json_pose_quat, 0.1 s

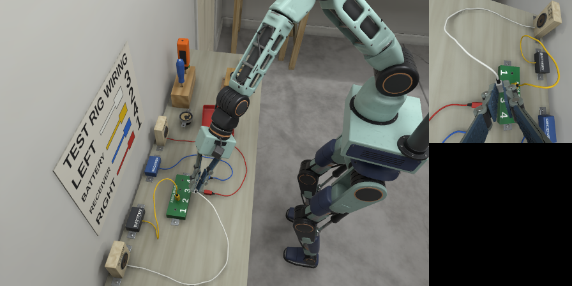R 497 393 101, 21 47 -86, 82 39 42, 12. Camera 310 846 902, 18 -60 -78, -95 -31 2
{"arm": {"position": [0.497, 0.393, 0.101], "rotation": [0.029, -0.481, -0.835, -0.266], "gripper": 0.012}}

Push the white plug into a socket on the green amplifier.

{"arm": {"position": [0.509, 0.385, 0.099], "rotation": [0.089, -0.549, -0.775, -0.300], "gripper": 0.000}}
